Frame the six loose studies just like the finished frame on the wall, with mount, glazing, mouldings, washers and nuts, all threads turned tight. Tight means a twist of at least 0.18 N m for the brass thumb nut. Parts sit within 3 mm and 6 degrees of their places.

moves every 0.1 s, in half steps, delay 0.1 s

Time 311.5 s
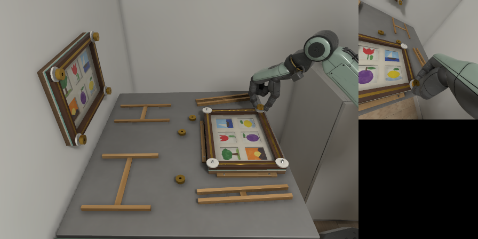C535 R566615436498600502426497567008t518537649i522574650m508554584r487550575e649600368

Rt500496500i500505500
R500500500t496498499i505503499
Rt489501500i511499500
Rt485506500i514494500
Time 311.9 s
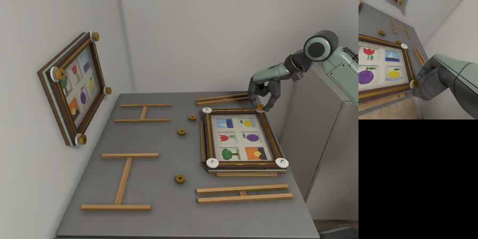C535 R565615436498600502426497567014t518533649i522579650m508554584r487550575e649600368

Rt487508500i512492500
Rt496509499i505492499
Rt504510499i498491498
Rt509511499i494489497
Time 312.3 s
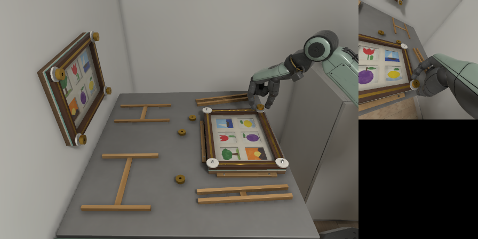C535 R566615436498600502426497567003t502540649i538571650m508554584r487550575e649600368

Rt510507500
Ri495493498
Rt510505499i495494498
Rt510506498i494494497
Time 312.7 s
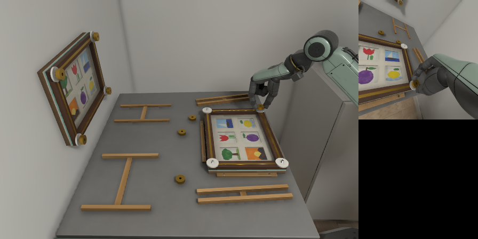C535 R566615436498600502426497567000t507543649i535568650m508554584r487550575e649600368

Rt511506498i494493497
Rt512507498i494493497
Rt512508497i494492496
Rt511510497i494491497
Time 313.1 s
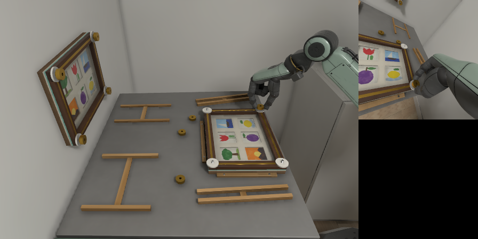C535 R565615436498600502426497567005t511539649i529572650m508554584r487550575e649600368

Rt510511497
Rt505500500i497501500
Rt503497500i498503500
Rt502496500i499505500
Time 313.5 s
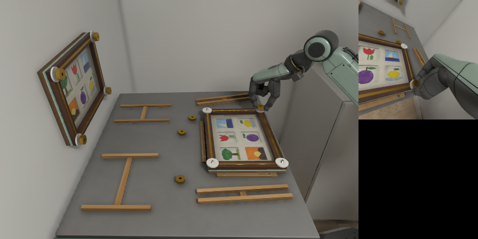C535 R566615436498600502426497567009t517536649i522574650m508554584r487550575e649600368

Rt498497500i502504500
Rt492500500i509501500
Rt486505500i513496500
Rt486508500i514492500
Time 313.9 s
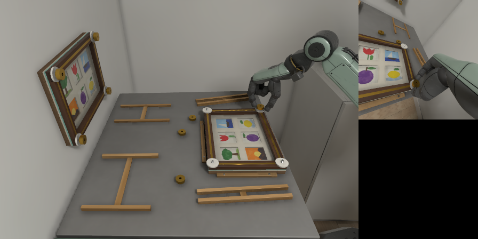C535 R566615436498600502426497567015t518533649i523579650m508554584r487550575e649600368

Rt492509499i508492499
Rt500509499i500491498
Rt507511499i494489498
Rt509510499i493489497
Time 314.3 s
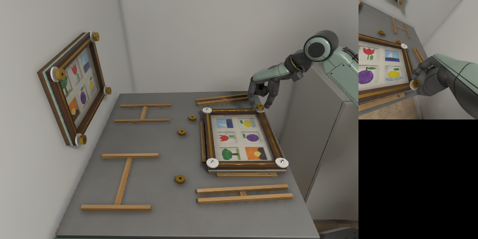C535 R566615436498600502426497567000t503542649i537569649m508554584r487550575e649600368

Rt510506500i496493498
Rt510506499i496493497
Rt511505499i495494497
R500502500t512506498i494494497
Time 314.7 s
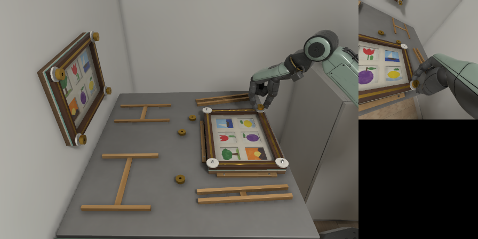C535 R565615436498600502426497567000t506543649i534569650m508554584r487550575e649600368

Rt513506498i494493497
Rt513508498i494493497
Rt513509497i494492496
Rt513510497i495491497
